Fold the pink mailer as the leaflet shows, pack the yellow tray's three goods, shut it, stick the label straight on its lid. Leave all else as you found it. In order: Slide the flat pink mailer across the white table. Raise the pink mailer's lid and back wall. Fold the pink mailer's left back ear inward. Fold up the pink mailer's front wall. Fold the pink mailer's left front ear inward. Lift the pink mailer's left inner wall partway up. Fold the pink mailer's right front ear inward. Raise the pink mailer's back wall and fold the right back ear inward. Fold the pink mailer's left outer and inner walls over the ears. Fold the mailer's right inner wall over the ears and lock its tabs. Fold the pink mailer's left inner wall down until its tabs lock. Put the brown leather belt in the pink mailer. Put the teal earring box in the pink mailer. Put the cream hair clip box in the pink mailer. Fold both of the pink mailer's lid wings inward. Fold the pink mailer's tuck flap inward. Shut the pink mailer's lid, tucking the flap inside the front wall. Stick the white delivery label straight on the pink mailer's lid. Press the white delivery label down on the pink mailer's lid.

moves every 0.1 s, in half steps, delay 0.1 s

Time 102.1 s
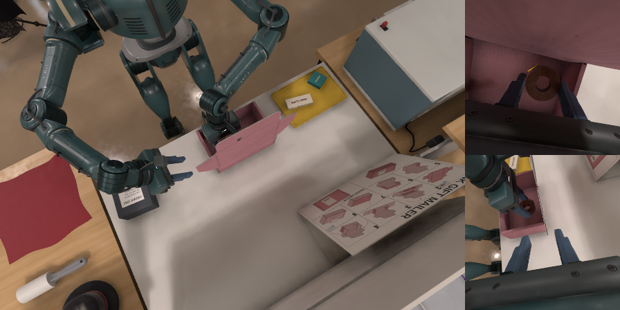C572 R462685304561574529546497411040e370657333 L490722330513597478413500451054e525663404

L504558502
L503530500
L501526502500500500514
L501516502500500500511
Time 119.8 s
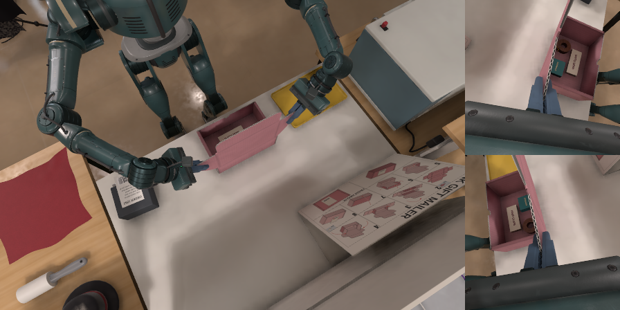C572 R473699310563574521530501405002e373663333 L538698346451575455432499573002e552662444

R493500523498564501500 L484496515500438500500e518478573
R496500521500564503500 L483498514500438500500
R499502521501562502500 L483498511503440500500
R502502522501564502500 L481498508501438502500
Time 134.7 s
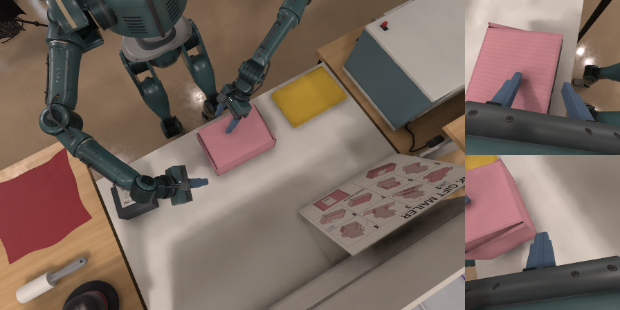C572 R467715301568571515511510401000e368663333 L487713351454584471452504587067e548655431

R436482526504552502500 L498520504519500510500
R433480531504554502500e405436523 L498522501519500510500e495514491
R433480534504554502530 L500518500516500507500e490510482
R435482535504552502500 Le494508489
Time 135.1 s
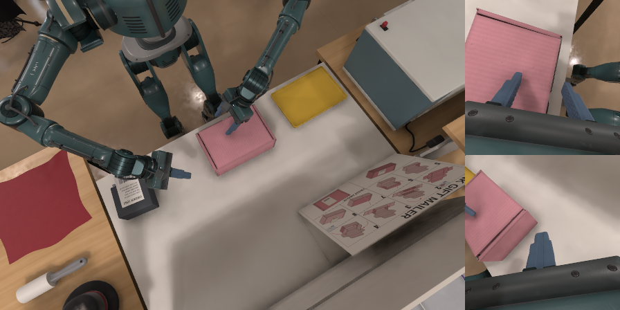C572 R453710307568572490473512405004e348651338 L486717351448583480452491587067e546657428

R438486535505550503500e439484529
R437484533505554503500e436520532 L504498502502500499496
R420482534505568503500e434536536 L516472500502500493500
R410478535506576498500e441524538 L534450498501500486489
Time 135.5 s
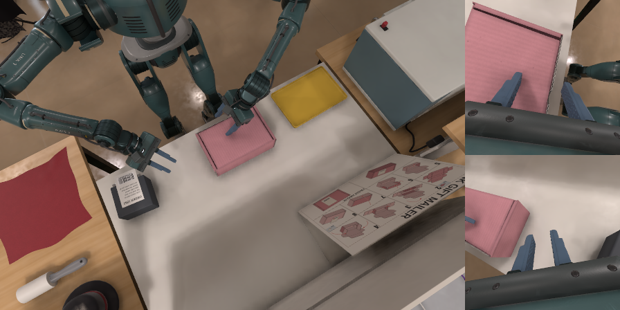C572 R438707315557575466437514424030e334652345 L488715351450585482452490587063e546656428

R415482528513572481500e437512546 L562450494502502483500
R423496519524566463500 L586468495502502483487
R431508510528558449500 L599480492502500483500
R439512508525550449500 L592484492500500484500
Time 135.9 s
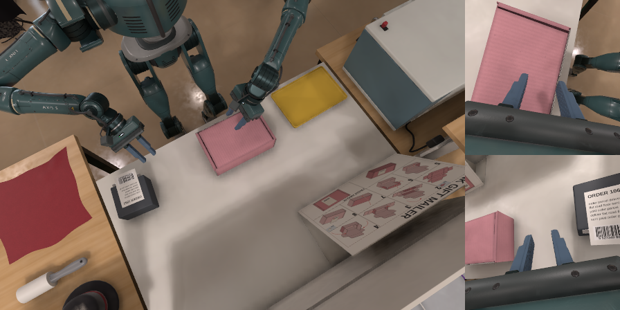C572 R422705319553568450415539464030e320655357 L504707350460590483452495587041e547650431

R464508506516530466500 L556490496500500490500e502486506
Re488506520
hold
Re498512501 Le502502499
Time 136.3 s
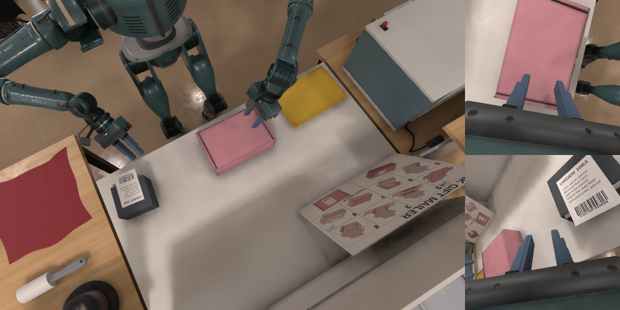C572 R417706320556564447418554479030e315657363 L511706350464592483452497587041e548649432

hold
R498502501500500500500 L500500500
R500500500
hold
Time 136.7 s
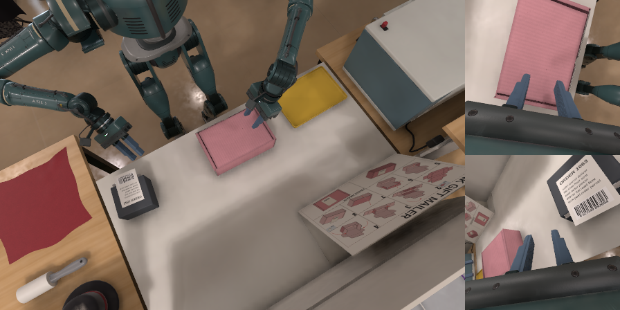C572 R417706320556564447418554478030e315657364 L511706350464592483452497587041e548649431

hold
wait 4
Re494544512
R499500498
R494504499502502499500e492552519
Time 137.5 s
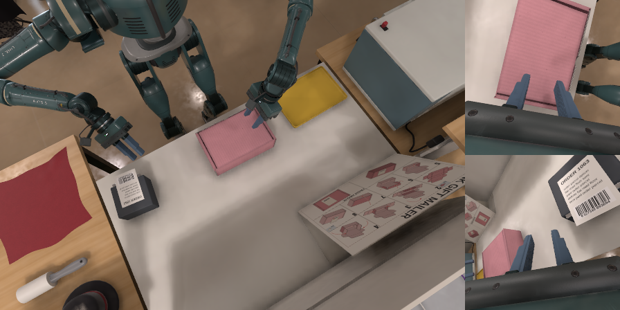C572 R418706320556564448418553478030e315660364 L511706350464592483451497587041e548649431

Re494550521
Re492550522
Re495556522
R491504495500504500500e496556521
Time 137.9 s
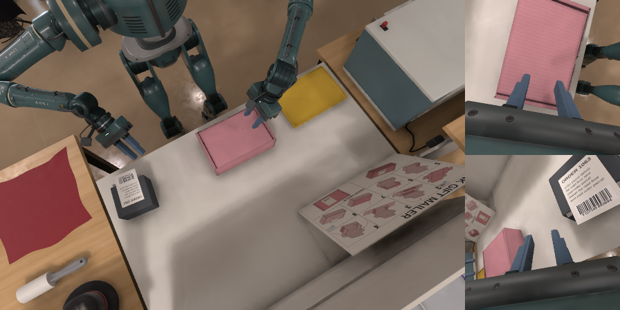C572 R417706320556564448418553478030e314667366 L511706350464592483452497587041e548649431

R495500497e501552517
Re507554515
R500500500e511564520
Re516570523
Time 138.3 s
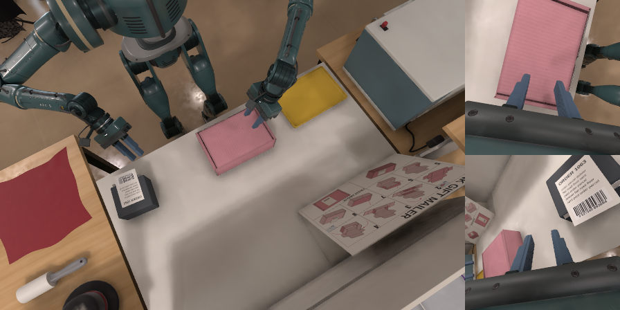C572 R417706320556564447418553478030e315679370 L511706350464592483451497587041e548649431

R496502501502504496500e517572530 L504500499502500499489
R480504504509518482500e507576559 L532496498501500494500
R463508505516532466500e503586596 L560490495501500489500
R448512506521542452500e506582624 L562488496501500489500
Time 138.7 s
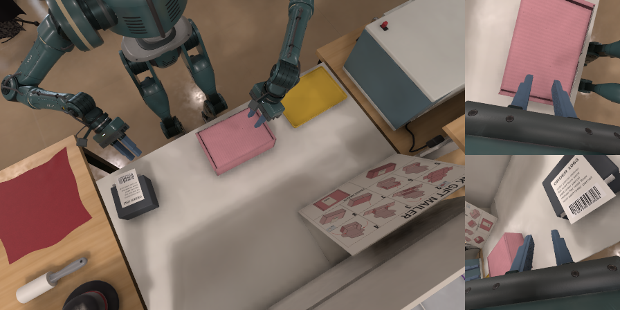C572 R414707321557560444424564491030e317695382 L517705349468593483451499587030e548648432

R439512508523550445500e514576641 L533494499
R435514506526554443500e529568644 L510498500
R440514505526552440500
R451524494520546442500
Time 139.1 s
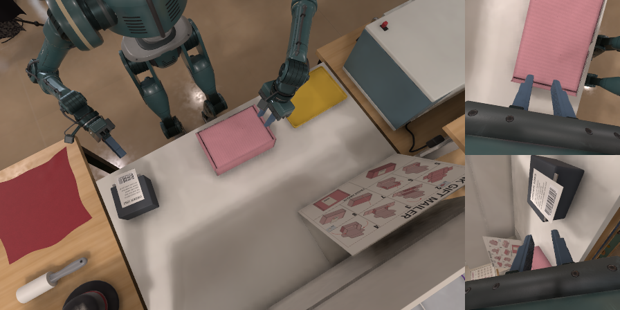C572 R400709322557545431465589530030e322709411 L521704349470594484451499587030e548647432

R470540476503534453500
R486542470492522468500
R496526483493510485500
hold
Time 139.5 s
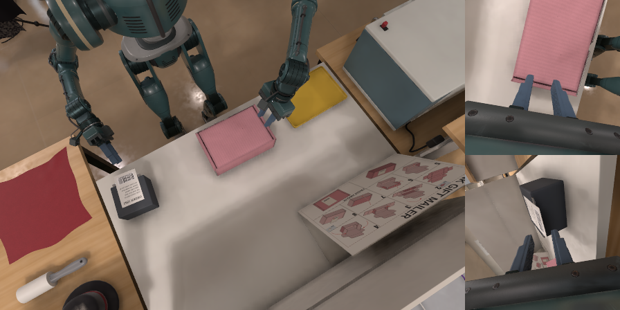C572 R397716317555533423488594531030e332715424 L521704349470594484451499587030e548647432

hold
hold
R515506477500500500494
R529512456500498500491
R527514454
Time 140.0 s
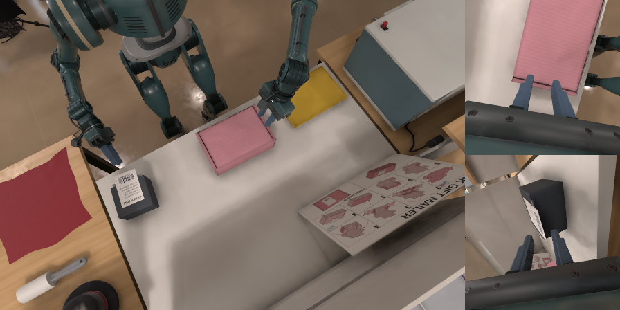C572 R400717313555533423488594531021e335718419 L521704349470594484451500587030e548647432

R514510470501500502497
R509508480
R509508482500500500500
R506506488
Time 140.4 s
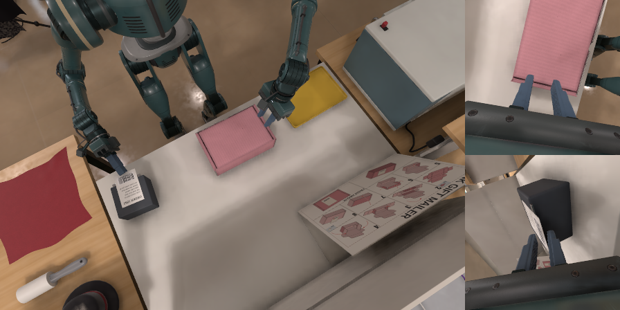C572 R402719308555533423487594532018e338721413 L521704349470594484451500587030e548647432

hold
R500498500
R500498500500500500482
hold
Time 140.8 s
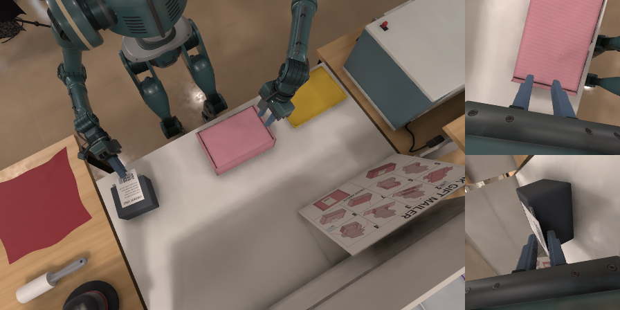C572 R402719307555533423487594531013e338721413 L521704349470594484451500587030e548647432

hold
R500502500
hold
hold
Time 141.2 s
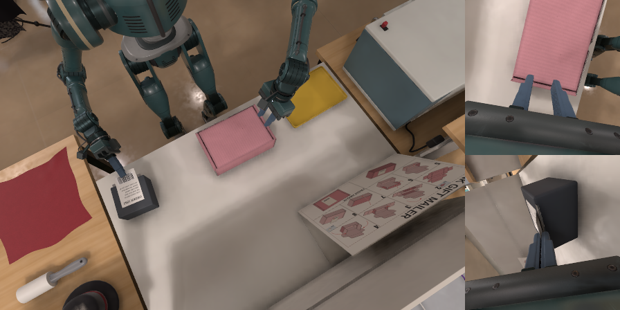C572 R403717307555531422487595529000e337720413 L521704349470594484451500587030e548647432

R500512503
R497494505504500499500
R495470509502500499500
R493448516497500497500
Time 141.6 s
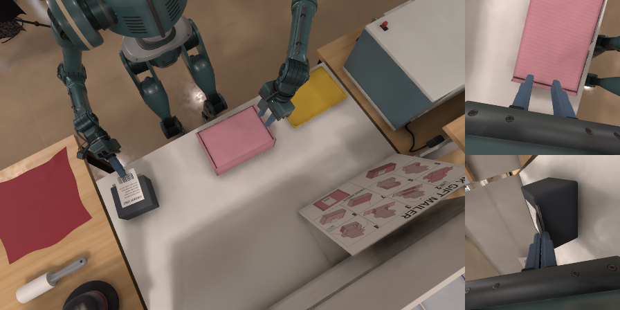C572 R402717307555531423487595529000e337720413 L521704349470594484451499587030e548647432

R494442515495500497500e488494502
R494444515492500496500e488494502
R493448513492500496500e491494502
R496466511e496496501
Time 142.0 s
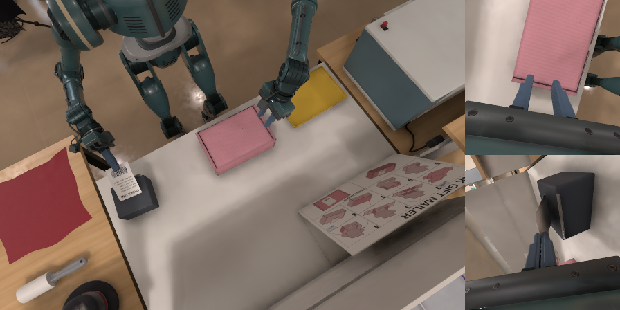C572 R401705311556526421489596525000e335719414 L521704349470594484451499587030e548647432

hold
hold
hold
R549488516512496506500
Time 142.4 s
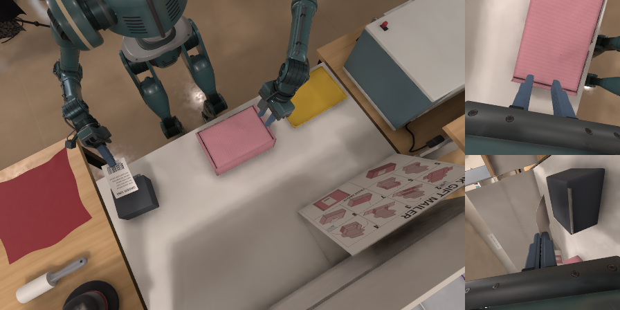C572 R401702311556525421490597524000e335719413 L521704349470594484451500587030e548647432

R600476534527490511500
R622470542537486514500
R616478545538484515500
R613490544514486504500e566510426
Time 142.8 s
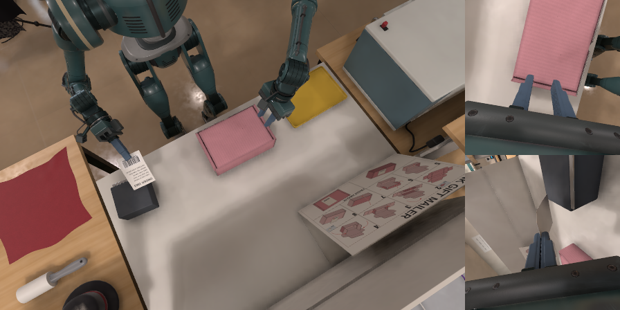C572 R423697319559547434479588543000e349724390 L521704349470594484451499587030e548647432

R616506545481492487500e558526527
R622516548465500482500e573540590
R620518549466508487500e595538604
R623514550477506493500e606524586
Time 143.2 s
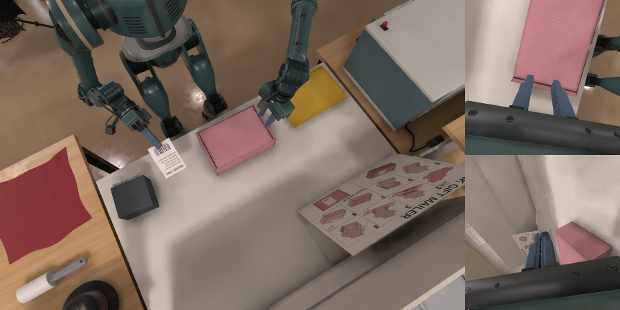C572 R444699327563532429485594530000e365730401 L521704349470594484451500587030e547647432

R623508552489502496500e590510535
R620504552e569500480
R620504552e561494445
R621504551e568486437
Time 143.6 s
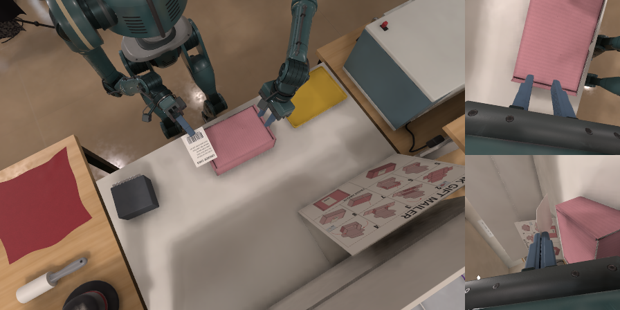C572 R469701338562525425489597523000e382731401 L521704349470594484451500587030e547647432

R614504549e570480443
R575508532498498501500e545486463
R529514510e511496486
R502518499e493502498
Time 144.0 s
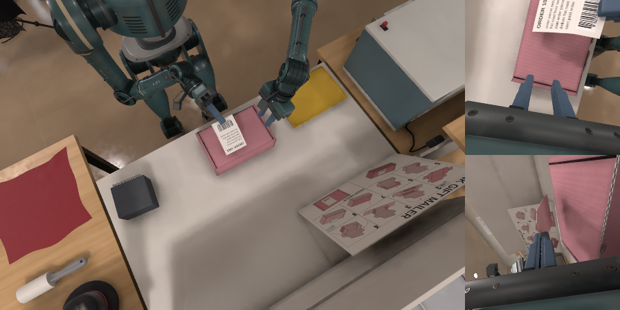C572 R488703346562525425488597522000e392728393 L521704349470594484451499587030e548647432

R497518497e488502502
R498522501e488502504
R498526504
R497526505
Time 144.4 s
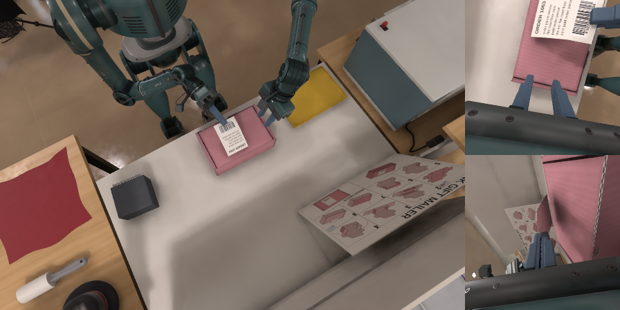C572 R488706346562525425488597522000e389729394 L521704349470594484451500587030e548647432

R496526508
R496526508
R495528509
R495526507
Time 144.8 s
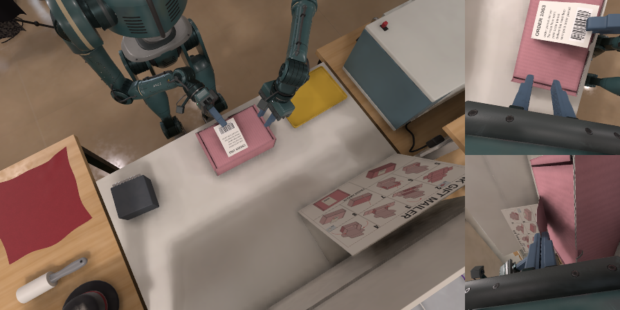C572 R487712347562525426488597522000e386730397 L521704349470594484451499587030e548647432

R497526505
R498516504
R500506503
hold
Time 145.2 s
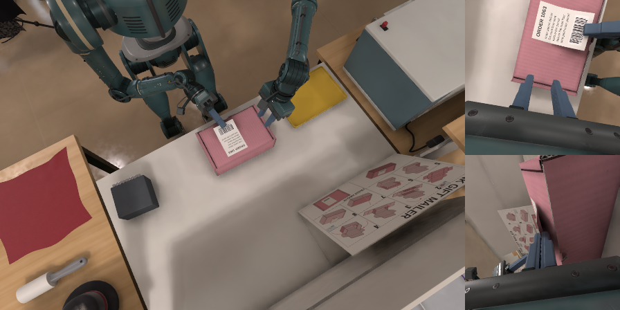C572 R487716348562525426488597522000e384730398 L521704349470594484451499587030e548647432

hold
L495502497
L464512481500502500500
L431524463
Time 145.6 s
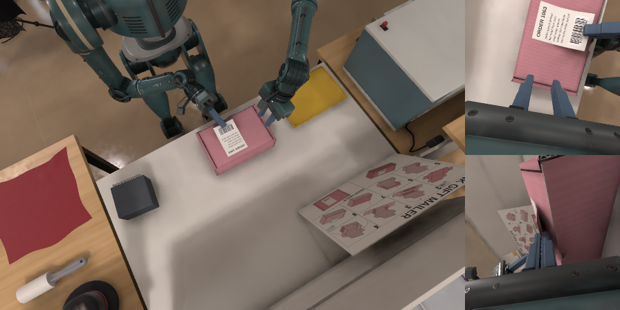C572 R487716348562525426488597522000e384730399 L521704348470594484451500587030e547648430

L412532453500504500500
L415534453e462508441
Re499500493 L421542456
L431548463
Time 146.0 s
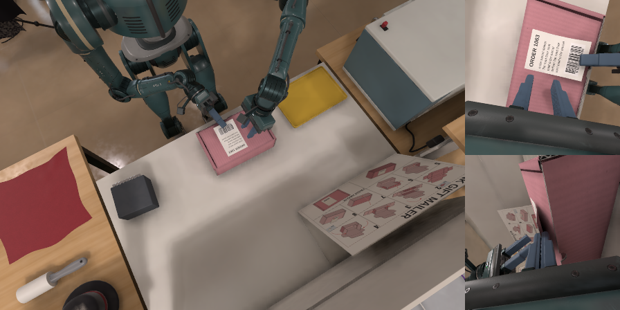C572 R487716349562525426488597522000e385730398 L503711339470594485453499588030e539650417

L457544478
R499500498500500500514 L484530493
R500494500500500500509
R500494503500500500510
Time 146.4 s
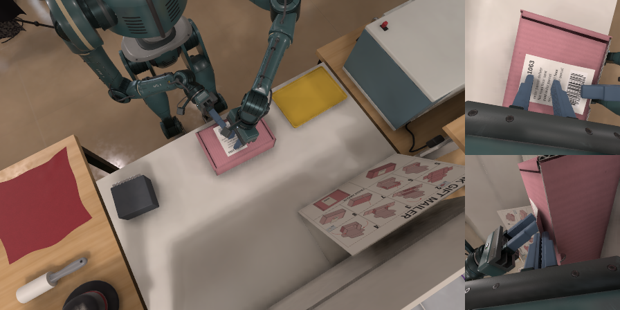C572 R487716348562525426488597522010e385730397 L496717335470594484453500588030e536653413

R500498503e499498493
R497494505e496498488
R482492522e484500493
R464490542e470504504 L500508503
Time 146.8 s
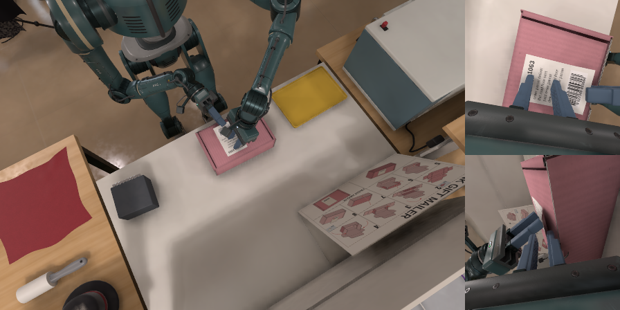C572 R486714350562525426488597522016e383730396 L496717335470594484453501588030e536653413

R449484536e457504507 L493492516
R440478515e450500502 L484480534501502502500
R432472496e446498503 L478486543
R428470484e444496504 L480508542
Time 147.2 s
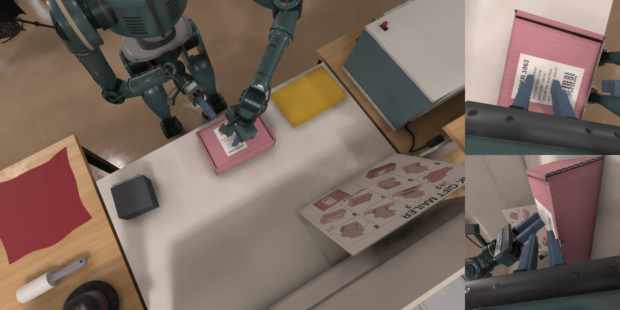C572 R475710355562525426488597523016e373730397 L494715339470594484454500589030e539651417

R424470479e441494497 L489522527
R430472480e441490488 L495520509
R456482487e463492489 L498512501
R483494495e486496496
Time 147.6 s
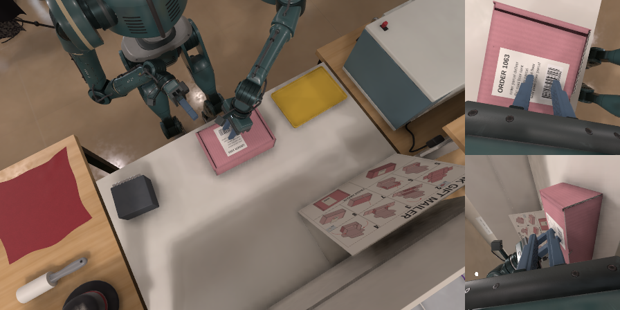C572 R460704352562525426488597522016e362729396 L492718344470594484454500589030e540651418

hold
hold
R484492464504502502511 L512466508502500499530
R466482430508500504522e480482441 L530424517
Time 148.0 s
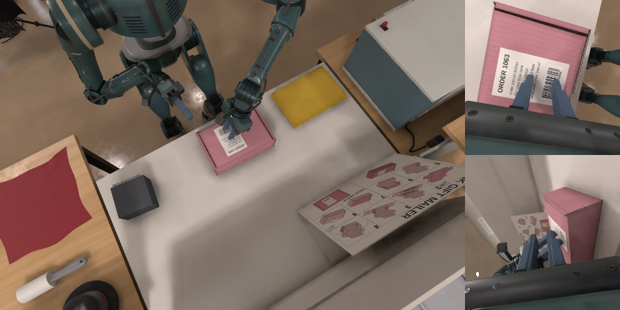C572 R459704352562525426488597523018e361728394 L492718344470594484454500589030e541651419

R456474414511500504500e471470423 L558408530
R456474417512500506518e469466427 L583424548
R456476417511500507500e469462433 L599436559
R456476417511500507513e465458435 L602440559
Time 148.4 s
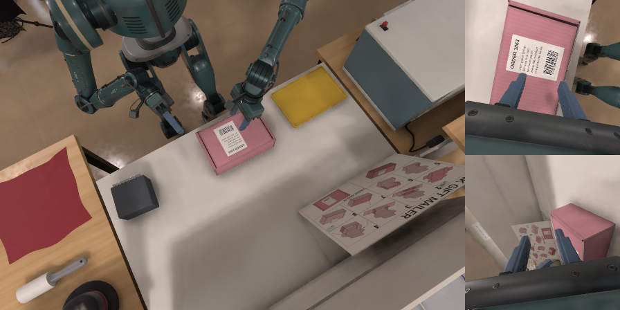C572 R451699334561533428484594530049e355722379 L505701352470594484454500589060e548644433

R456476417511500504500e465456441 L601440557
R458476423511500504500e467456450 L595444554
R474486452 L559466534
R489494480 L523486515
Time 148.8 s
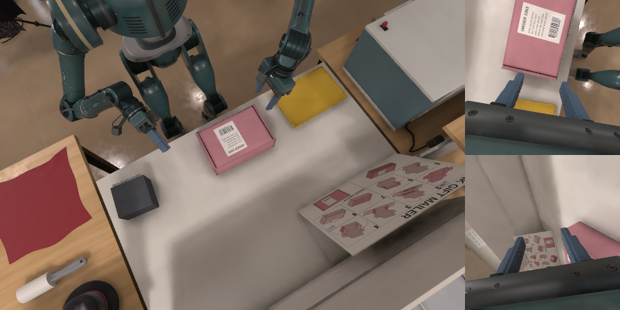C572 R441694317560541431481591537060e349713369 L525689364469594484454500589060e552642447

hold
hold
hold
hold
hold
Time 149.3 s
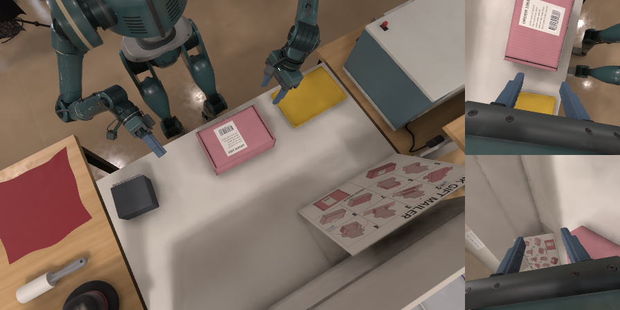C572 R441694317560541431481591537060e348713369 L525688364470594484454500589060e552642447

R501502502
hold
R500502500
hold
hold
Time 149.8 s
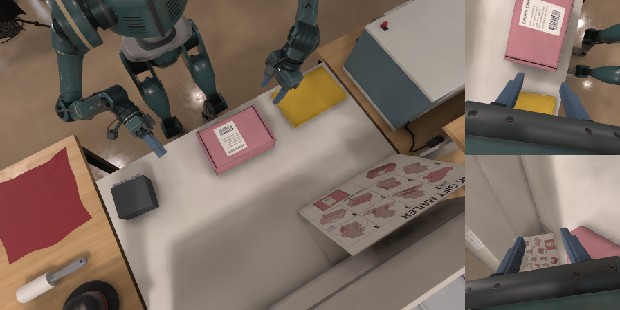C572 R441694317560541431481591537060e348713369 L525688364470594484454500589060e552642447

hold
hold
hold
hold
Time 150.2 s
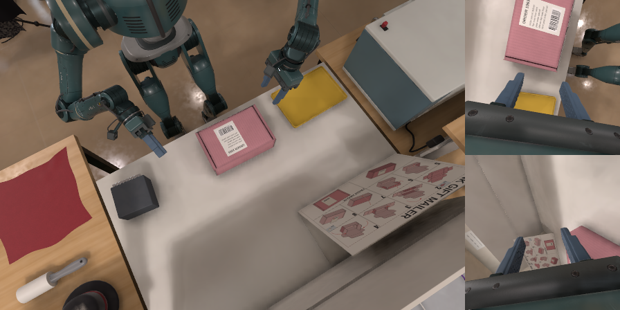C572 R441694317560541431481591537060e348713369 L525688364470594484454500589060e552642447

hold
hold
hold
hold
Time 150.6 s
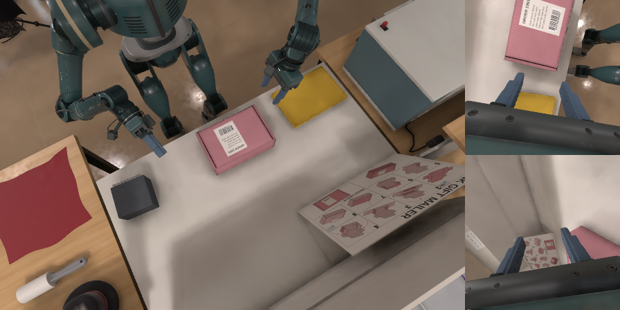C572 R441694317560541431481591537060e348713369 L525688364470594484454500589060e552642447

done
